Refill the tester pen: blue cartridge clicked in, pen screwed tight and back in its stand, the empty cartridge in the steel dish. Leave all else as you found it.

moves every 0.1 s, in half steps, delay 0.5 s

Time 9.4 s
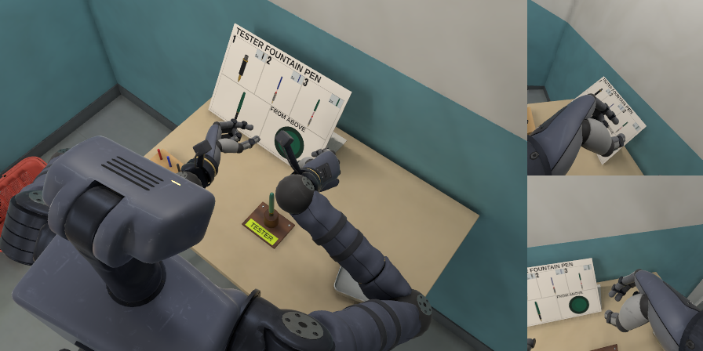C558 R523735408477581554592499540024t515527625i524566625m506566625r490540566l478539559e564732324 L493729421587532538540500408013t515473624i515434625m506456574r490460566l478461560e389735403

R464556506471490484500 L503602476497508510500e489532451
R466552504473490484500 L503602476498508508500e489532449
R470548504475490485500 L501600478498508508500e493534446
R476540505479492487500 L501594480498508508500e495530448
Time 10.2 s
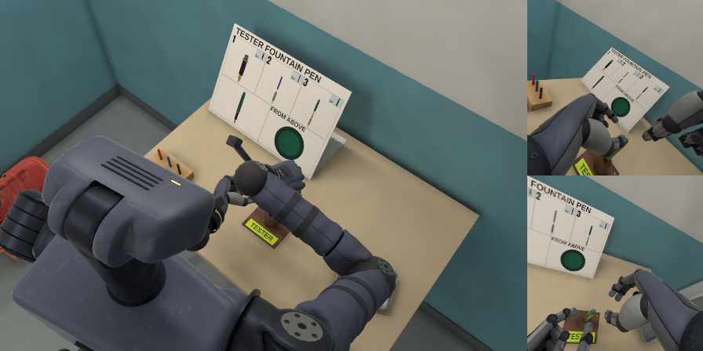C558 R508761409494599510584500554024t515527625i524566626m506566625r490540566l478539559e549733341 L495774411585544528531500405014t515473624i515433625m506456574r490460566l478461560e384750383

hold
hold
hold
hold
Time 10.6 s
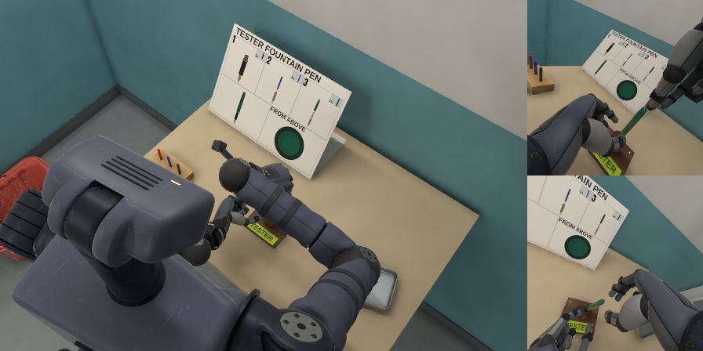C558 R505767409501600500582499557024t515527625i524566626m506566625r490540566l478539559e546733344 L495792407584549523526500403014t515473624i515433625m506456574r490460566l478461560e384754374

hold
R499510510498500502500 L511506513e508506492
R497522518 L523514523500502500500e519512487
R497536514 L529518520e527512490
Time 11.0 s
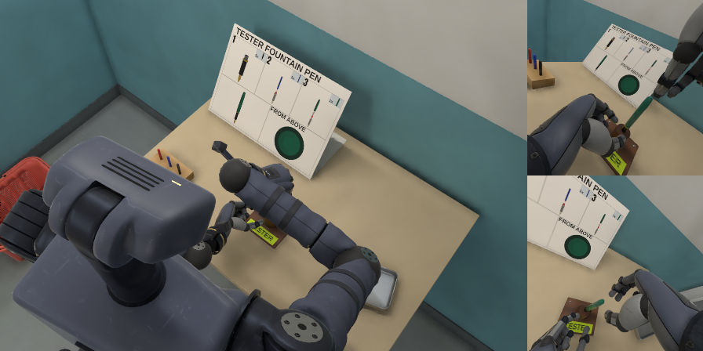C558 R505767409500600501582499557024t515527625i524566626m506566625r490540566l478539559e546733344 L496795406584550522526500403014t515473624i515433625m506456574r490460566l478461560e385754374

R500546504 L529518512e532508496
R500544500 L526514507
R500538498 L520512503
R500528498 L510506501
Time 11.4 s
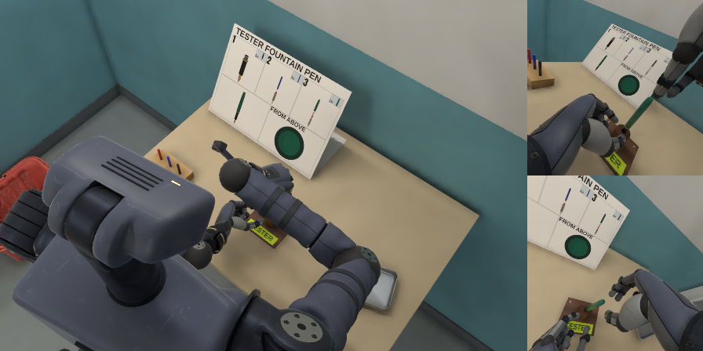C558 R505768410500600500582500557024t515527625i524566626m506566625r490540566l478539559e545733344 L496795408584550522526500403014t515473624i515433625m506456574r490460566l478461560e385755373

R498520500
R498510500
L500500500
hold
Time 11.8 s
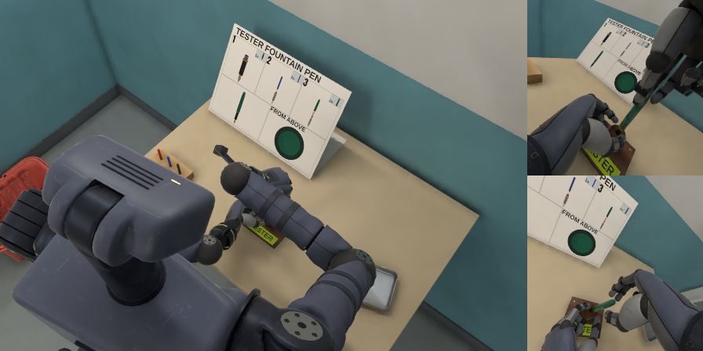C558 R505778411500600499582501557024t515527625i524566626m506566625r490540566l478539559e543736342 L503800411584550521525500403014t515473624i515433625m506456574r490460566l478461560e393757372

Rt500505500i500495500m500496500
Rt500506500i500494500m500495500
R500500500i500494500m500495500
Rt500505500i500494500m500495500
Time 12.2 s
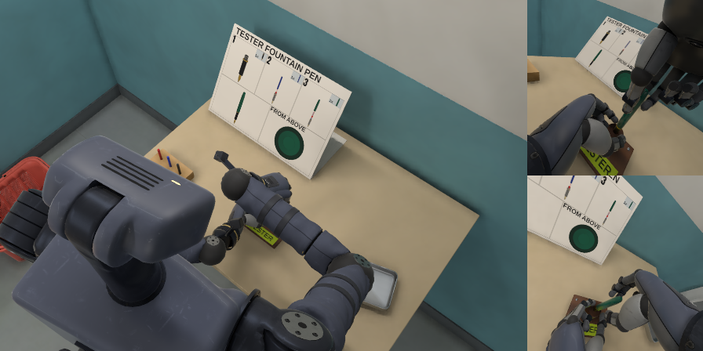C558 R505782411500600500582501557024t515527625i524566626m506566625r490540566l478539559e543737341 L504800411584550522525500403014t515473624i515433625m506456574r490460566l478461560e393757372

Rt500505500i500494500m500495500
Rt500505500i500494500m500495500
Rt500500499i500499500m500494500
Ri499499499m500494500
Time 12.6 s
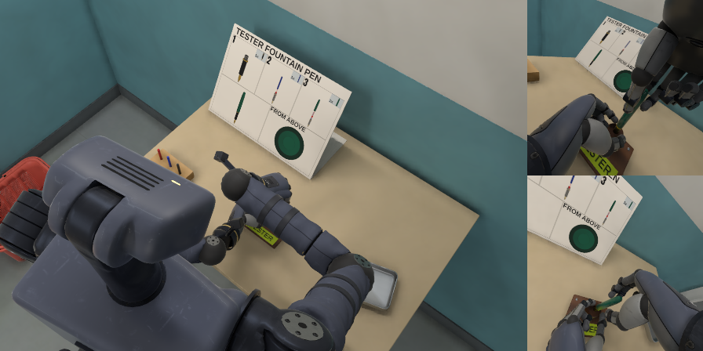C558 R505781411500600500582501557017t515530625i524563626m506563626r490540566l478539559e543737341 L504800411584550522525500403014t515473624i515433625m506456574r490460566l478461560e393757372

Rt501508498i499494498m500498499
Rt501517495i498490497m500497497r500501498l501500498
R500500500t502521494i498489497m500495496r500500497
Rl501500497
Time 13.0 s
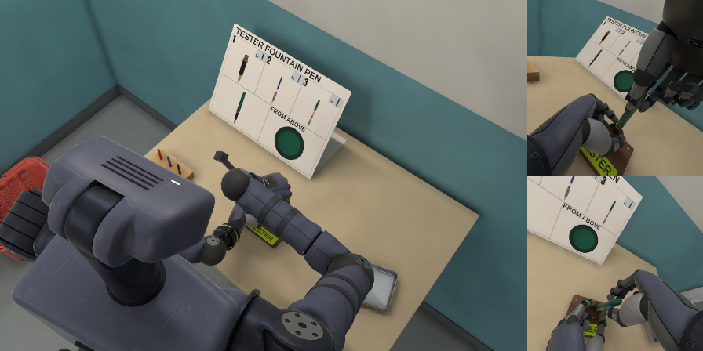C558 R505781411500600500582501557008t515534625i524557627m506557626r490540566l478539559e543737341 L504800411584550522525500403014t515473624i515433625m506456574r490460566l478461560e393757372

Rt503517494m499493496r500500497
Rr500500497l501500498
Ri497489495l501500498
Rm500493497r500500497l500500498 Lt500496500i500504500
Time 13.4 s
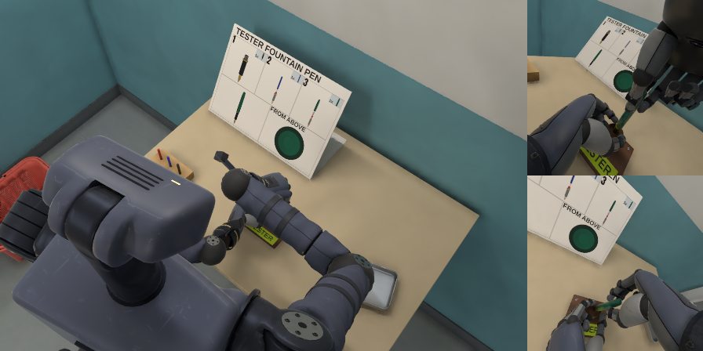C558 R505782411500600500582501557005t514535624i524556626m506556625r490540565l479539558e543737341 L504800411584550521525500403014t515473624i515433625m506456574r490460566l478461560e393757372

Lt500495500i500505500
Rt504517494i498489496r500501497l500500498 Li500505500
Lt499496500i500505500
Lt499496500i500505500
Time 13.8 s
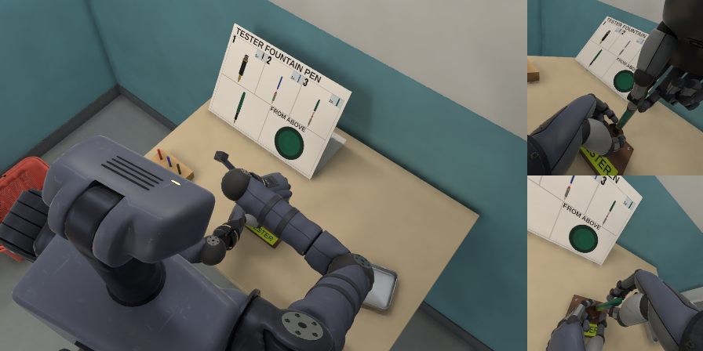C558 R505782411500600500582500557004t514537624i524557627m505555625r490540562l479539556e543737341 L504800411584550521525500403014t515473624i515433625m506456574r490460566l478461560e393757372

Rr500501498l500501499 Lt500496500i501506500
Lt500496500i500500499
Lt500496500
Rr500501499l500501499 Lt500495498i501509497
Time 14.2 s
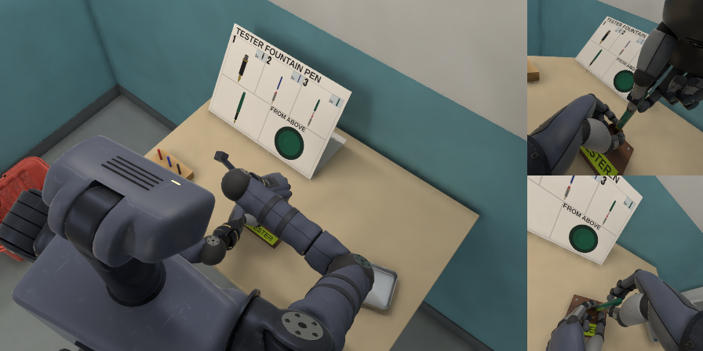C558 R505782411500600500582500557004t514536624i525556626m506555625r490540558l479539553e543737341 L504800411584550522525500403006t515468624i515438626m506456574r490460566l478461560e393757372

Lt502481493i504524492m500500498r500500498l501500498
Lt504470485i507536483m500500497r500500497
Ri497489496r499501499 Lt505466481i508538478m500500497l501500497
Lt506466481m500500497r500500497
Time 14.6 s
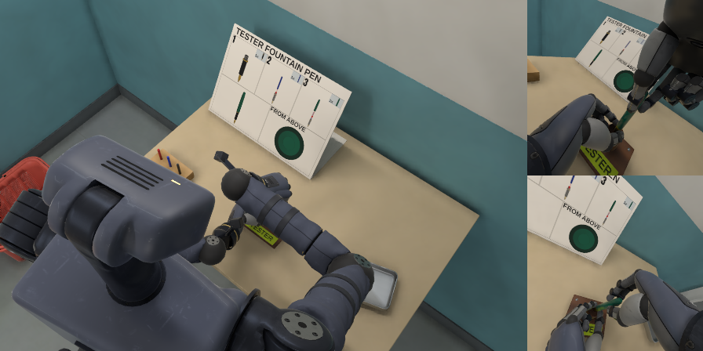C558 R505782411500600500582501557004t514536624i525556626m506555625r490541557l478540552e543737341 L504800411584550521525500403002t515464625i515439625m506456574r490460566l478461560e393757372

Lm500500497r500500497l501500497
Lt507467482m500500497r500500497
Lm500500497r500500497l500500498
Lm500500497r500500497l500500498
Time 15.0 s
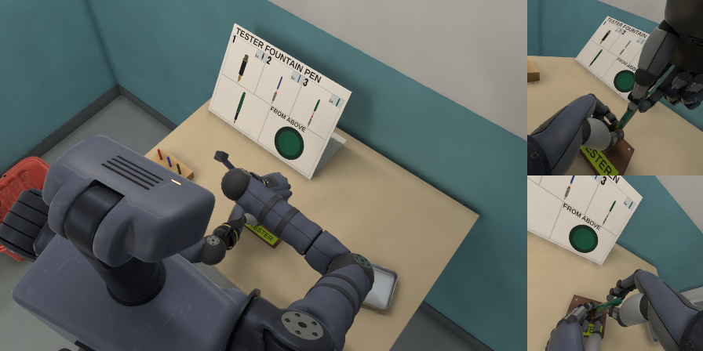C558 R505781411500600500582500557004t515536624i525556626m506555625r490542556l478541551e543737341 L504800411584550522525500403000t514462623i516443625m506456572r490460564l479461558e393757372

R500500500500496500500t504520493i496486495m500492496r500501500l500501500
R500500498500478500500t504522491i496485494m500491495e524490495 Lm500500497r500499498l500499498
R500500498500454500500t504523491
R502502498500428500500
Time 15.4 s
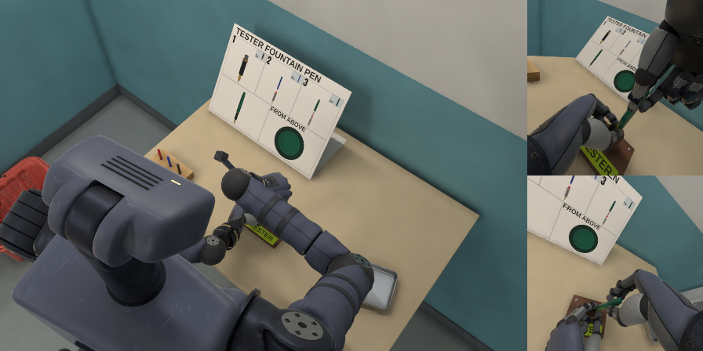C558 R505781411500600500582500557004t515536624i525556626m506555625r489542556l478541551e543737341 L504800411584550522525500403000t514461623i516443625m506456568r490460561l479461555e393757372

R502500498500410502500t502522491e578462464 Li508537479m500499498r499499499l500499499
R500500498500402502500
R500500498500400502500t499522491i495483493m500493496
R500500498500400502500t497522491m500495498e563440480 L504498498r500499499l500499499
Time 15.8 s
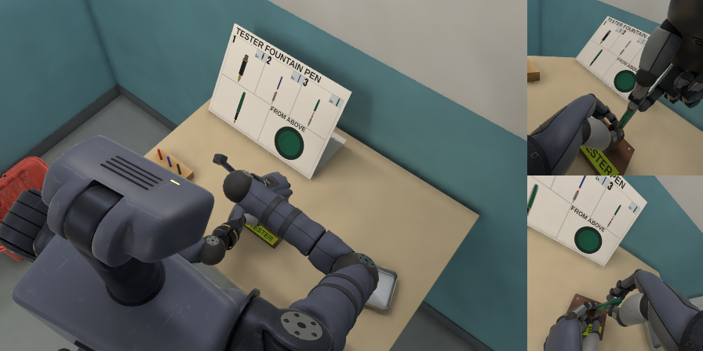C558 R505781411500600499571500570004t517537624i525557626m506555625r490543556l478542551e548735340 L503800411584550522525500403000t514461623i516443625m507456565r490459558l479460552e393758372

R500500498500402502500
R500500498500414504500t494520492i495481492m500499500e535424514
R500500498500426504500
R500500498500432502500t491520492m500501501
